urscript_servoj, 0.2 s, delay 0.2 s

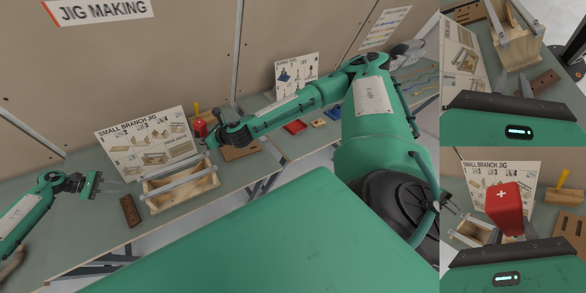R joints 96 54 -124 132 8 -44 -89, 544 -147 285, 71 42 -56, 50 -87 -2, 42. L joints 39 49 -54 78 -64 76 -114, 559 255 128, -19 -78 -59, -87 41 -27, 26. Torso joints 763. Base. Camera 123 -32 767, 55 -27 -79, -43 -90 0
servoj([1.6776, 0.9439, -2.1633, 2.3035, 0.1351, -0.7758, -1.5507]) # right
rq_move(158) # right
servoj([0.6858, 0.8488, -0.9435, 1.3696, -1.1228, 1.3246, -1.9911]) # left
rq_move(196) # left
set_torso([0.763])
set_base([0.000, 0.000, 0.0000])

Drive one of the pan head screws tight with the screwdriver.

servoj([1.6692, 0.9426, -2.1635, 2.3006, 0.1258, -0.7789, -1.5492]) # right
rq_move(181) # right
servoj([0.6869, 0.8470, -0.9440, 1.3670, -1.1230, 1.3258, -1.9914]) # left
set_base([0.000, 0.000, -0.0003])
